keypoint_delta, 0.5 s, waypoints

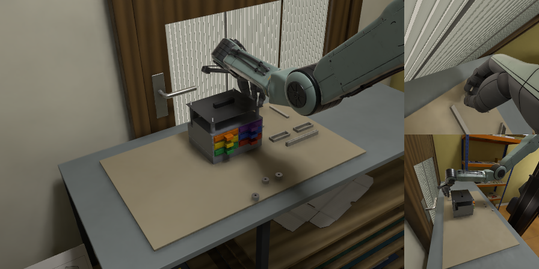R 144 608 1152, 19 98 -1, 56 -10 83, 8, tips 18 41 149, 31 68 149, 8 68 150, -13 52 68. Base. Camera 654, -3 53 85, 100 6 0

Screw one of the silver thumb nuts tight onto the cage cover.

R507518502507500510498501497t500505498i499498499m500497499r500500500 B500500500
